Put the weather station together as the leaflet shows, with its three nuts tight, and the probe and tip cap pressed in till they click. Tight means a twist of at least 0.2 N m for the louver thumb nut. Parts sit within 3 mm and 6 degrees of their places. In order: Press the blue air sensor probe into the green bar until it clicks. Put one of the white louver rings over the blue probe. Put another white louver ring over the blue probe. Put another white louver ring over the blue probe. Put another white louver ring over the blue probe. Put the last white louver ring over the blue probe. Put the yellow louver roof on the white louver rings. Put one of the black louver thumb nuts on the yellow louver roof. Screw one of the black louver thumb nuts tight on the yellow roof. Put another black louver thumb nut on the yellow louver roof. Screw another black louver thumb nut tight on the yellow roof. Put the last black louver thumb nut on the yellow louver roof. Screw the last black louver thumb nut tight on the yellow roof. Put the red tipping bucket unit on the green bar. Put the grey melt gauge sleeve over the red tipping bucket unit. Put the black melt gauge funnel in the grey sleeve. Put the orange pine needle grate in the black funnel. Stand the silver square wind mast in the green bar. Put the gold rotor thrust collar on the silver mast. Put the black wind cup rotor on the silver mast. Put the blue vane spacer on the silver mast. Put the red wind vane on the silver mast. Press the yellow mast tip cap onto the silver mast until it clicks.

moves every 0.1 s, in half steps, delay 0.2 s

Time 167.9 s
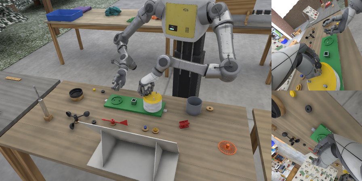C536 R457682510470484406497599484019t516533634i526568636m506569635r489543571e464659645 L510683486501600501595499531023t515469634i525429635m506430635r489457571e619645474

L501498504496504499500t500494498i500500499m500501499r500500499e497494495
L501500503496578499500t501489497i499503499m500505498r500500497e548450448
L505498497500608500500t501486496i499506499m500507497
L505496497502612501500t501486496m500506498r500500497
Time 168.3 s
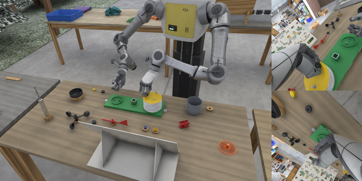C536 R457682510470484406497599484019t516533634i526568636m506569635r489543571e464659645 L509683487500600501571500571021t516468634i525431635m507431635r489457571e612654482

L503496497501614503500t501486496i500504499m500507498r500500497
L501496496501614503500t501487496r500500497
L501498496504610501500t501487496r500500497
L499498496504608501500t501486496r500499497
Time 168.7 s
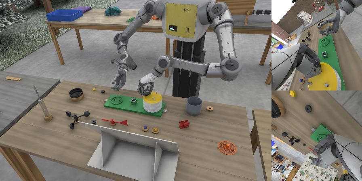C536 R457682510470484406497599484019t516533634i526568636m506569635r489543571e464659645 L510683487501600499600499498017t516466634i525434634m507432635r489457567e621637469

L499496496502608501500t501487496r500499497
L498496499502612501500t501487496m499507497r500499497
L497496501503614499500t500487496r500499498
L497496501503614499500t500492498i499503499m500505498
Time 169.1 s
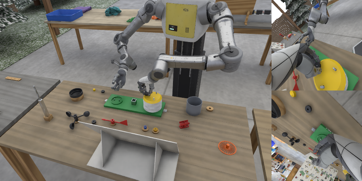C536 R457682510470484406497599484019t516533634i526568636m506569635r489543571e464659645 L510684486501600499569499427017t516466633i526434634m507431635r489456563e611620462

L497496503503614499500t500498500i500501500m500501500r500500501
L497494503501586498500t500501500i500499500m501500500
L497496503501504498500m500499500
L501498504498430499500i500499500m500499500e558508477
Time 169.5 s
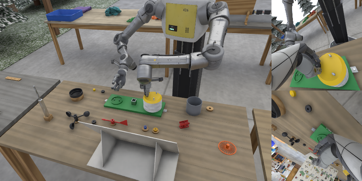C536 R457682510470484406497599484019t516533634i526568636m506569635r489543571e464659645 L510684486500600500494500400018t516466634i525434635m507431635r489455561e590618468

L506498502500394500500t500499499i500499499m500498500
L506498500500388500500t500501499i500498499m500497500
L504500499499386502500i500498500
L504500501499386502500
